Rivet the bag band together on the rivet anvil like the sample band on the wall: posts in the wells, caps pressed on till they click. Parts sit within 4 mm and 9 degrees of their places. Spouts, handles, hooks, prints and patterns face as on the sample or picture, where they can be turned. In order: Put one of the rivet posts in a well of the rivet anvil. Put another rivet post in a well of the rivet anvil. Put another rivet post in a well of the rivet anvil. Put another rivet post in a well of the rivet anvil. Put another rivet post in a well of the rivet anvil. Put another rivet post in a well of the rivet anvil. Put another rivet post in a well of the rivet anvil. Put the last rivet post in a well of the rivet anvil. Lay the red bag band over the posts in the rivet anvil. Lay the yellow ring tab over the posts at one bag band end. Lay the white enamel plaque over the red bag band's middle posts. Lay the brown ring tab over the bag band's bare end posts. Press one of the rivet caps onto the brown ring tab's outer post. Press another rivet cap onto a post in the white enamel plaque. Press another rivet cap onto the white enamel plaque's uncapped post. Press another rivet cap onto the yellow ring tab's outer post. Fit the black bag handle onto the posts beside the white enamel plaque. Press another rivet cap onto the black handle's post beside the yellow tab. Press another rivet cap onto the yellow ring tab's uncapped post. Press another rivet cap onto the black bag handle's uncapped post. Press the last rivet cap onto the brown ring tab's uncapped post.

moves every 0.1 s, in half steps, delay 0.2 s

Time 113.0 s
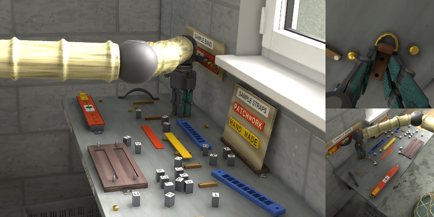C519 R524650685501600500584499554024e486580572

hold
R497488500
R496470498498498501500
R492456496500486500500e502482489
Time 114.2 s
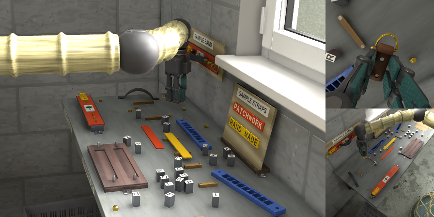C519 R518635681501600501555499583023e487572566

R466494482500464500500e503496476
R466496482500462500500e503500476
R466498482500462500500e502500479
R466502482498464501500e501502477
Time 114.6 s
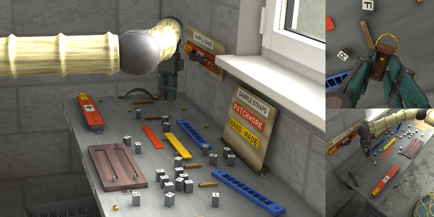C519 R509633677501600501526499596023e487571560

R465500481500464503500e501502477
R464498484501462502500e501500477
R466498482500462500500e501500480
R466500482500464500500e501500480
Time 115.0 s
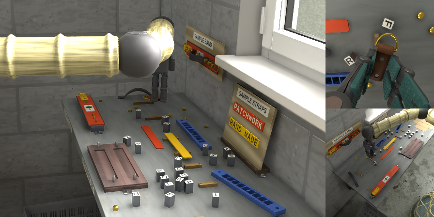C519 R503633674501600501502499600023e488571556

R465500481498464501500e501502480
R466498482498462501500e500500483
R464500484501462502500e500500483
R466500482501464502500e500498478
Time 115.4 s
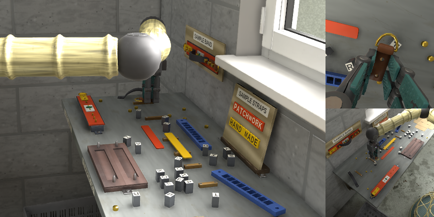C519 R495633670501600500474500597023e488571551

R465498481500464500500e500500478
R465500481498462501500e500504486
R466496482498462501500e500498486
R464498484500462500500e500500486
